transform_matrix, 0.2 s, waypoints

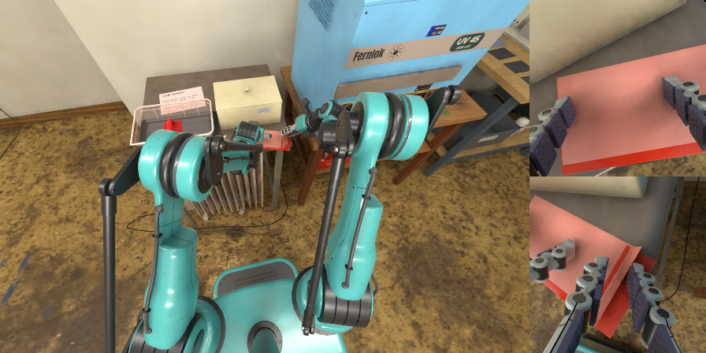R 641 -252 35, 47 38 -80, 3 -91 -42, 22. L 677 -125 16, 60 -21 -77, -33 -94 0, 91. Camera 38 -17 765, 49 -11 -86, -22 -97 0
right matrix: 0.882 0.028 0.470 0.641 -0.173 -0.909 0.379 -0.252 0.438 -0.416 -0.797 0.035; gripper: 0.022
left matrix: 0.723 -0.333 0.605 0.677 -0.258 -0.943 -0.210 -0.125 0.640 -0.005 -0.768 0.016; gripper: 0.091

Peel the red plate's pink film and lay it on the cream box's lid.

right matrix: 0.818 -0.109 0.565 0.633 -0.366 -0.856 0.365 -0.252 0.444 -0.505 -0.740 0.033; gripper: 0.015
left matrix: 0.725 -0.331 0.604 0.677 -0.257 -0.944 -0.209 -0.126 0.639 -0.004 -0.769 0.010; gripper: 0.090
